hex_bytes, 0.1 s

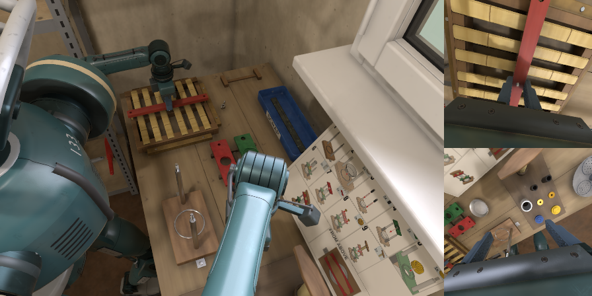R 57 573 226, 0 100 0, -2 0 -100, 110. L -176 789 781, 0 100 0, 32 0 -95, 23. Base. Camera 845, 1 80 60, 100 -1 0

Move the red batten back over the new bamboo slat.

8008008008008008000007FF80081C800800800FF6800800800
